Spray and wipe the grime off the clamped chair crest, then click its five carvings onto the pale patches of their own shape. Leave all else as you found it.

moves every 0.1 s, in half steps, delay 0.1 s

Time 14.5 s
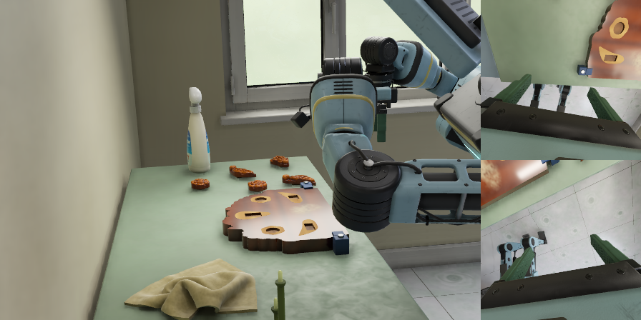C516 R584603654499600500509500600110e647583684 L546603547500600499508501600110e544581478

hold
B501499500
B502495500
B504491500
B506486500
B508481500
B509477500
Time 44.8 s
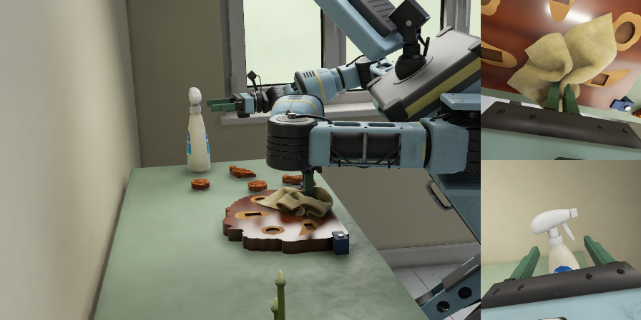C516 R472594744401500483483500599086e601575750 L535634623500600499491501600008e522578546

L514506460
L516506423
L517506410
L516506415
L513506432
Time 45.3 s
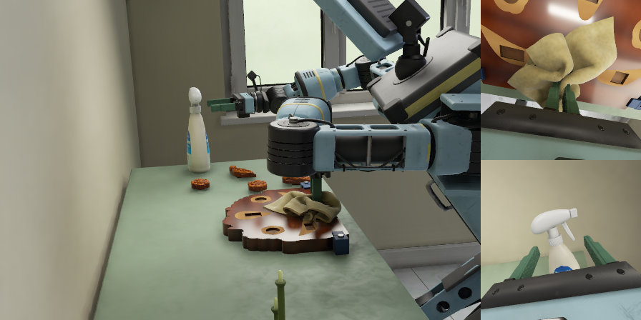C516 R472594744401500483483500599086e601575750 L539634610500600501491499600008e522578537

L499506485
L485506539e496494537
L476506573
L472506587
L473506583
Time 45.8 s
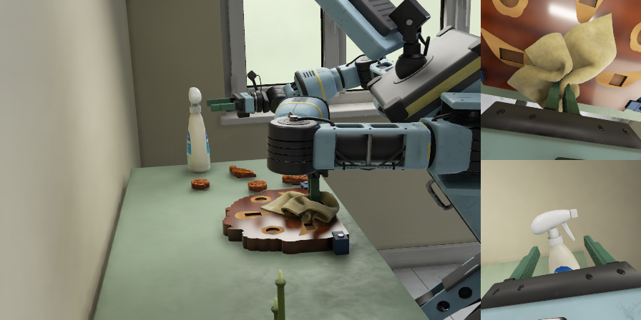C516 R472594744401500483483500599086e601574750 L537634615500600500491500600008e522577538

L475506565
L483506512
L488506458
L488506420
L488506407e504496410
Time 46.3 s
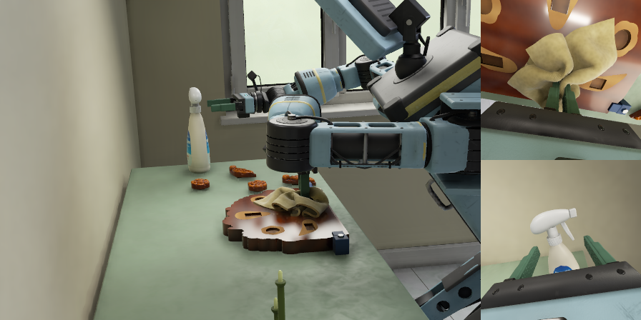C516 R472594745401500483483500599086e601575750 L532634619500600500491500600008e521579545

L490506413
L492506427
L496506455
L498506482
hold
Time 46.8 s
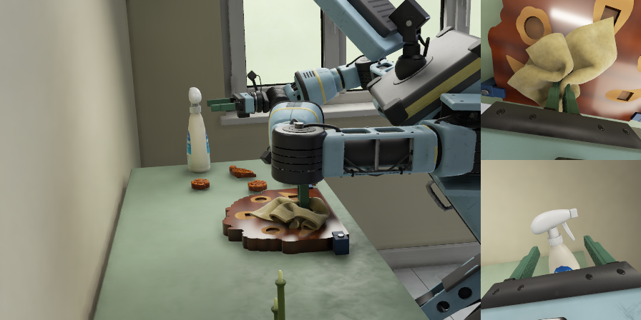C516 R472594744401500483483500599086e601575750 L531634602500600501491499600008e523578525

hold
L499484496
L499458496
L496428493
L489404487
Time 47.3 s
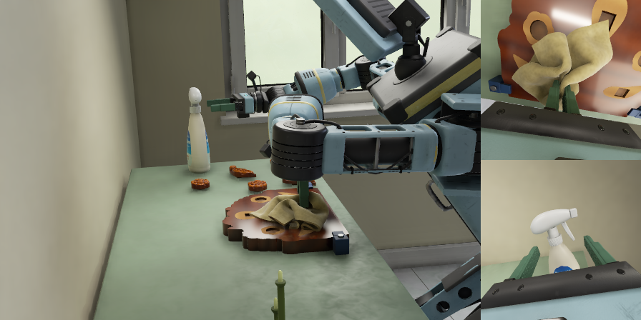C516 R471594744401500483483500599086e601575750 L531628601500600500491500600008e523576525

L473402465
L456414443e523456448
L441436423
L432460411
L426482404
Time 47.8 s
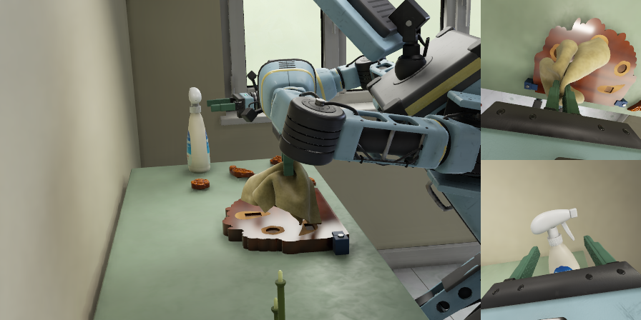C516 R472594745401500483483500599086e601575750 L520606587500600500491500600008e528565514

L425496403
L425502403
L425506403e528512451
L424508405499500503500e525508460
L424510405e521510468
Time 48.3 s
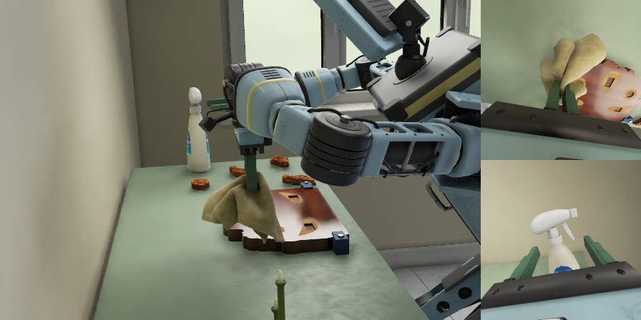C516 R472594744401500483483500599086e601575750 L499605560501600501491499600008e536569497

L426518404e517512475
L429528406e511516482
L432546411e509522484
L439566423e505526490
L453586442
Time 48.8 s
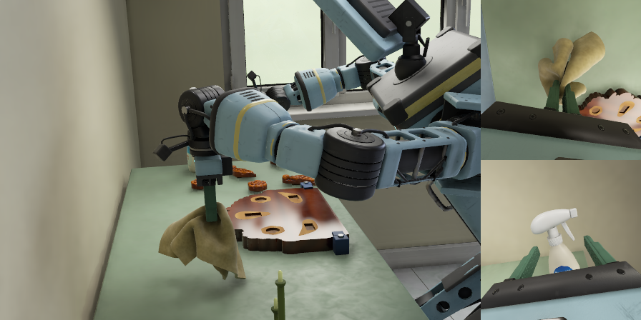C516 R472594744401500483483500599086e601575750 L480613535500600500491500600008e540573490

L468598462
L484594482
L494582494
L500562500
L500542500
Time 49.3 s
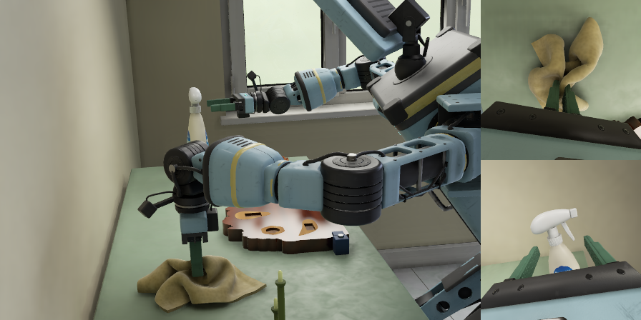C516 R472594744401500483483500599086e601575750 L474637527500600500491500600008e540583489

L501522502
hold
hold
hold
L500500500500500500540
L500500500500500500540
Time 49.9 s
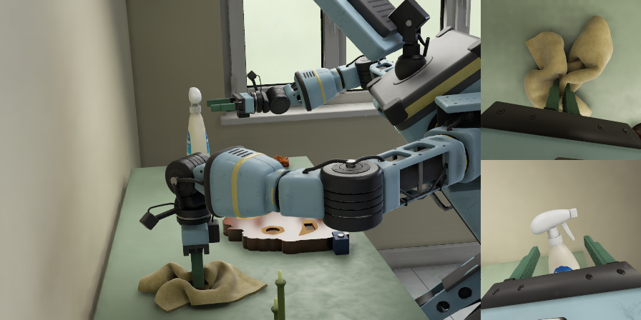C516 R472594744401500483483500599086e601575750 L474641528500600500491500600008e541586489

L500500500500500500540
L500500500500500500532
hold
hold
hold
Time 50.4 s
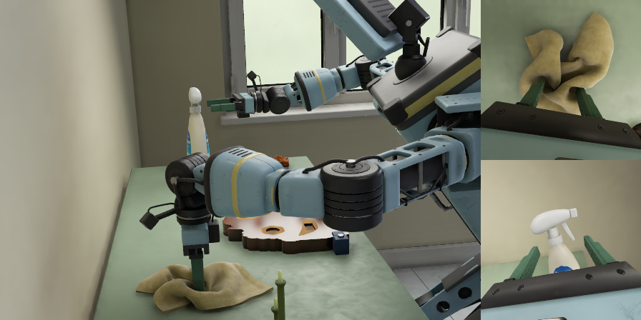C516 R472594744401500483483500599086e601575750 L474641528500600500491500600060e541586489

hold
R521500487 L500478500e498484501
R542500473 L501454502
R558498466 L508440516500504500500
R566498459 L513438532500508500500
R566500459500498500500 L514442542500510500500
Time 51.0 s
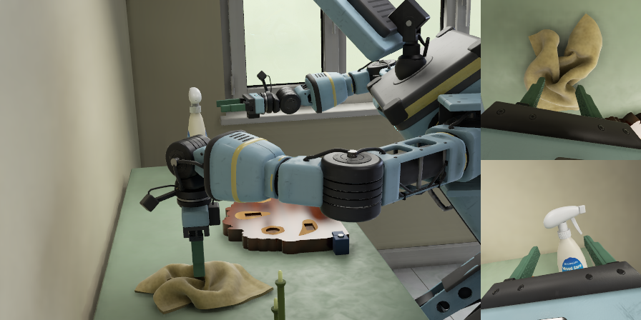C516 R481594739401500483483500599086e610580751 L475631530500600500493500600060e540582489

R555500463 L518458555500512500500
R546500466e544518498 L523474564500512500500
R542498469 L525480570499512498500
R543502471502500499500 L531486587501514497500e478488530
R537502479 L540492607502518499500e470490544
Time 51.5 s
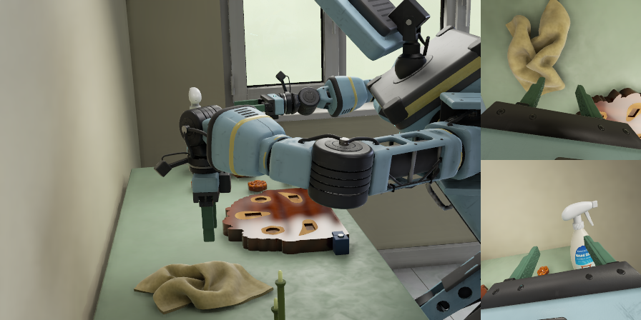C516 R495594730402500483483501598086e624588750 L481622546500600500504500600060e537578494

R522496489 L543496616500518500500e467494553
L542498621500518500500e466496562
L542502619500520500500e465498571
L542500619502520499500e468494576
R500502500 L543500616502520499500
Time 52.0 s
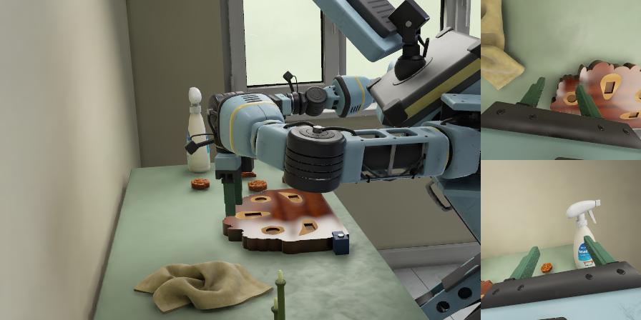C516 R499594728402500482482500598086e629587750 L493621579500600499522501598060e528576509

L543500616500520500500
L542502615500518500500
L539498609502518499500
L536500596502516499500e491494581
L531500580500514500500e496492571
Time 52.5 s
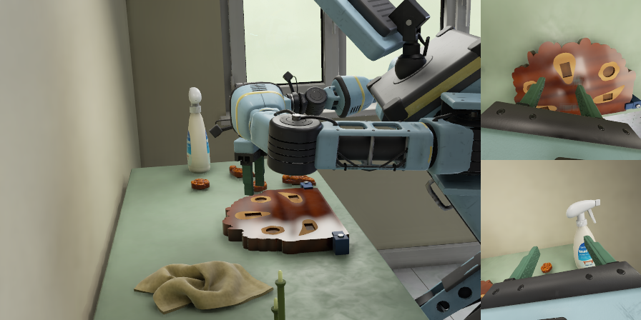C516 R499594728402500482482500598086e629587750 L504621610500600500539500592060e522576533

L521500558500510500500e499494555
L513500540502506499500
L507500521
hold
hold
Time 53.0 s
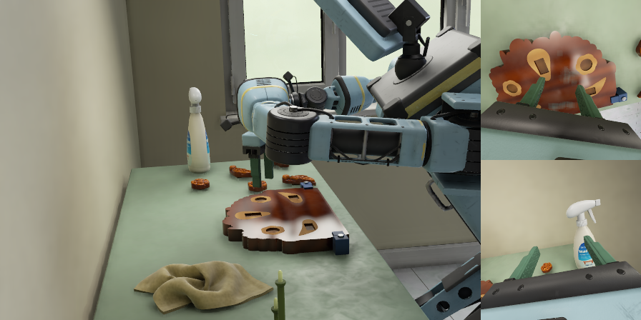C516 R499594728402500482482500598086e629587750 L508621622500600500545500589060e522574546

hold
B499501503
B496504513
B491508528
B485512543
B481515555
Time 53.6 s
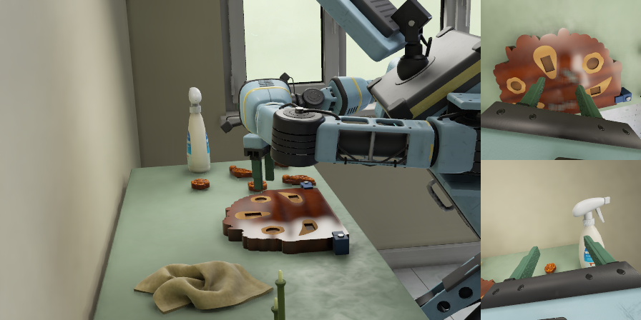C516 R495595721402500478478500598086e625587748 L509621615500600500541500591060e526574540

B478517564
B476518569
B476519570
B477518568
R500500500 B479517561
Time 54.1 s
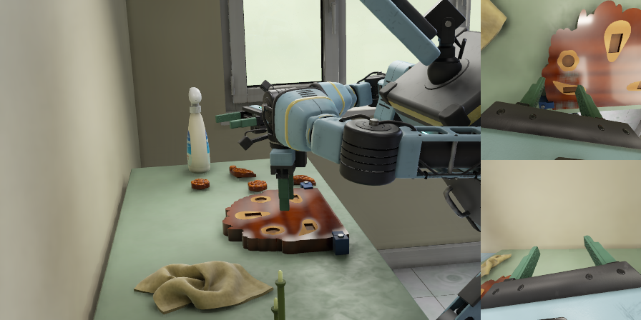C516 R483594675410500455455500590086e602587733 L522621576500600500518500598060e556574507

B483514552
B487511540
B492507525
B496503510
hold
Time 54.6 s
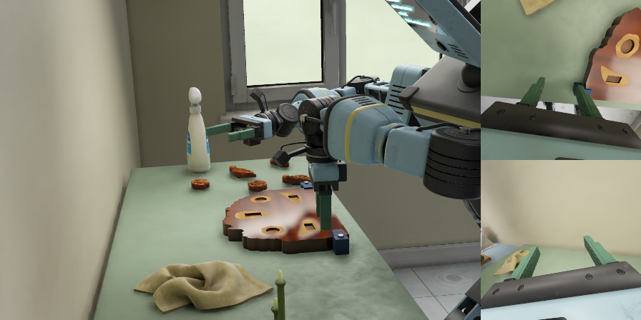C516 R481594640420500440440500580086e588587718 L537621549500600501500499600060e582574488

hold
hold
hold
hold
hold
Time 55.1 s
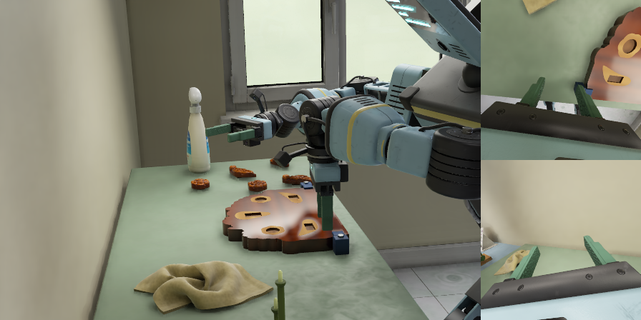C516 R481594640420500440440500580086e588587718 L537621549500600500500500600060e583574488

R496508508506492492488
R492516520513484483500
R485526532523478475500
R484532541530470471500
R482538548537464467500
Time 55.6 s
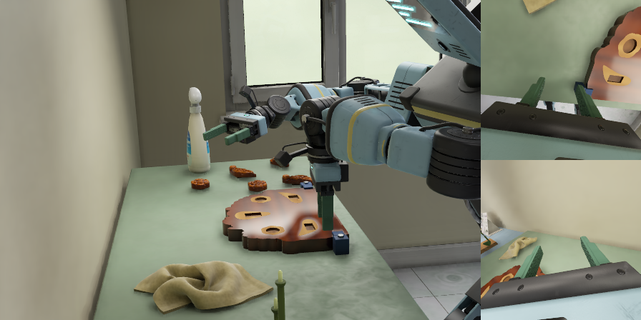C516 R479599645430519432430499572074e588588718 L537621549500600500500500600060e583574488

R480540555543462465500
R482542559548462467500
R483542563549460471500
R482540565553460476500
R480540568556460479500
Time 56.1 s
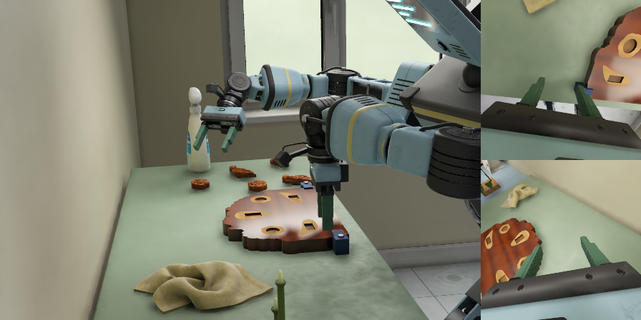C516 R474609661468565431409500542074e571580711 L537621549500600500500500600060e583574488

R478540568558462483500
R477538571558462485500
R475540571558462491500
R475540571559460495500
R477542564556464498500
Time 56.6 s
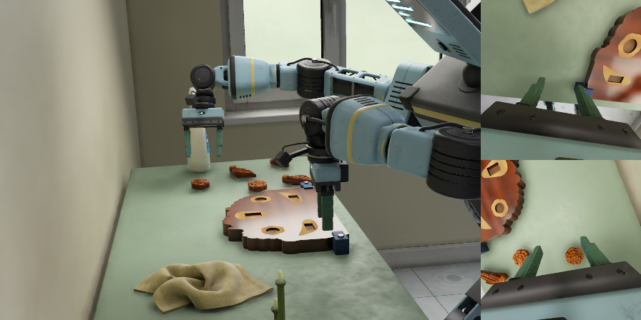C516 R469619680497595468400499507074e549570691 L537621549500600500500500600060e583574488

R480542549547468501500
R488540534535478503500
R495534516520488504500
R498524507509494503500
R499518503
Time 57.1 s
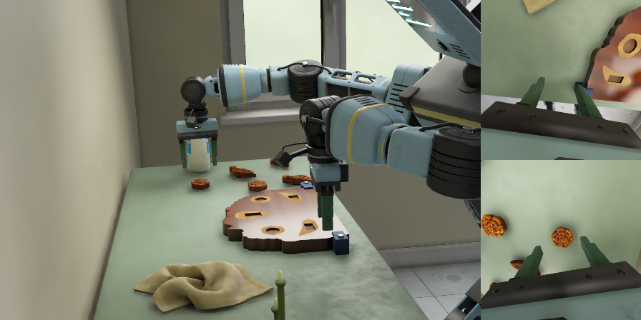C516 R466628690500600499401500485074e542570683 L537621549500600500500500600060e583574488

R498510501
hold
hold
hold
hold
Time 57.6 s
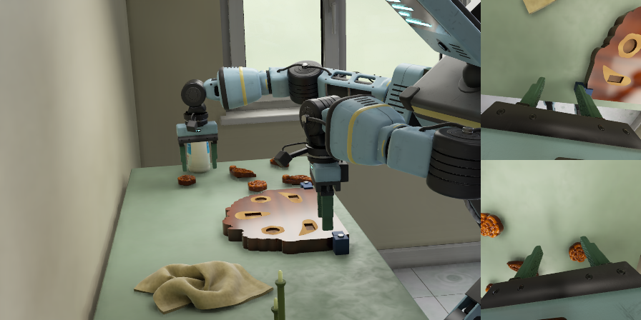C516 R465630690500600500401500485074e542571683 L537621549500600500500500600060e583574488

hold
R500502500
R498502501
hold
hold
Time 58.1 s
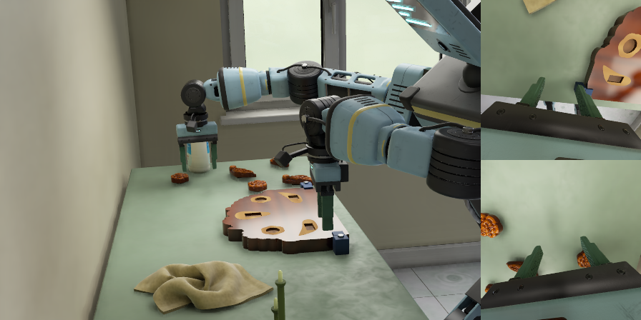C516 R465630690500600500401500485074e542571683 L537621549500600500500500600060e583574488

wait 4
R502486499500502500500
R503472501500506500500
R504470505500520500500
R509478508501536497485
R515482512502552499500e516496522
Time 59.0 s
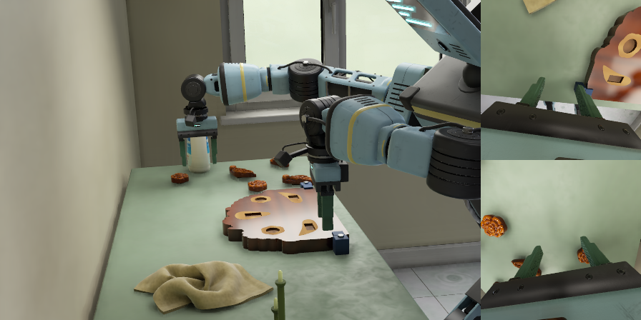C516 R466626690500600500400500492074e543569683 L537621549500600500500500600060e583574488

R523484518500564500500
R528486522500570500500
R528492522500570500500
R529496524500572500500
R529500524499572498500
